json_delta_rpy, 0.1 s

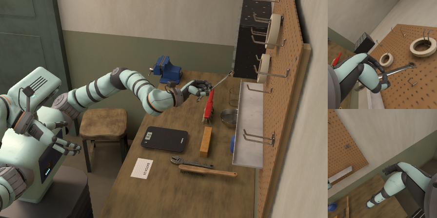R 320 -208 560, 53 68 -50, 67 -70 -24, 81, tips 13 -10 103, 18 89 104, 3 90 105. L 679 140 555, 100 2 3, 2 -100 1, 5, tips 15 -26 91, 15 -47 92, 5 -38 53. Camera 752 -925 1209, -18 80 -57, 98 22 0

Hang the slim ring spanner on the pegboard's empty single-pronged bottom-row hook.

{"left": {"position": {"x": 4.0, "y": 0.2, "z": 2.9}, "grip": 0.00}}
